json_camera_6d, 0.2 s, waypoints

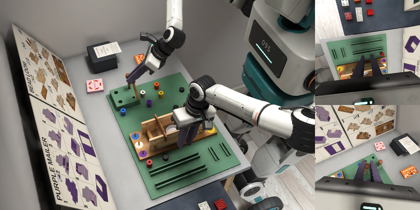R -102 -105 1305, -62 48 62, 18 -68 71, 19. L 91 126 1131, -14 67 73, -91 21 -36, 22. Base. Camera 1114, 0 -63 -78
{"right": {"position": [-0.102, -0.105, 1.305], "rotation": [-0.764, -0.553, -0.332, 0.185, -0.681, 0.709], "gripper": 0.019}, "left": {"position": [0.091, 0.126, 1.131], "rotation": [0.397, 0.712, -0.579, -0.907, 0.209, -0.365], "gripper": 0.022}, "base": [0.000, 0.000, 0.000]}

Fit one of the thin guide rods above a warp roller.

{"right": {"position": [-0.102, -0.092, 1.304], "rotation": [-0.819, -0.561, -0.119, 0.302, -0.598, 0.742], "gripper": 0.009}, "left": {"position": [0.091, 0.125, 1.131], "rotation": [0.398, 0.711, -0.579, -0.907, 0.213, -0.362], "gripper": 0.022}, "base": [0.000, 0.000, 0.000]}
